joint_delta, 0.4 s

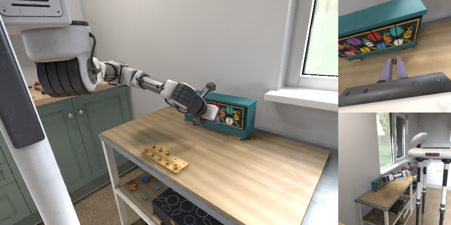R joints -49 82 109 140 -21 -89 -97, 680 -109 117, 76 1 -64, 1 -100 0, 13. Torso joints 650. Base. Camera 99 -490 427, 63 69 -36, 71 -70 -8

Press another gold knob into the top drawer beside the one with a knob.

R498507582458760521442487 B500500500
